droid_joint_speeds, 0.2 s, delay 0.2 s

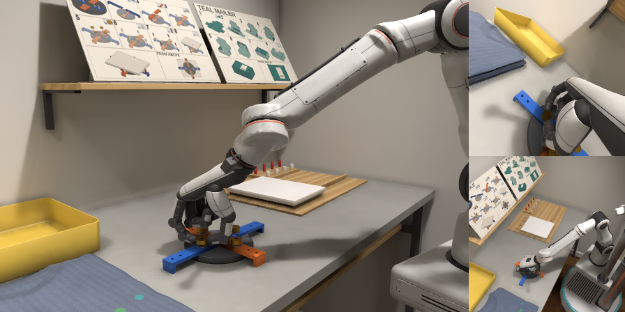R joints -61 18 106 -51 37 58, 414 523 24, 0 0 -100, 90 43 0, 5, tips 16 47 155, 32 85 156, 9 63 98, -14 59 88, -31 58 80. Torso joints 368. Base. Camera -263 913 358, 81 -56 -18, -57 -82 0

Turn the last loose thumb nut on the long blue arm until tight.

[0.00, 0.00, 0.00, 0.00, 0.00, 0.00, 0.96, -0.002, -0.033, 0.011, -0.003, 0.030, 0.010, 0.000, 0.000, 0.000, 0.000, 0.000, 0.000, 0.000, 0.000, 0.000, 0.000, 0.000, 0.000, 0.00]
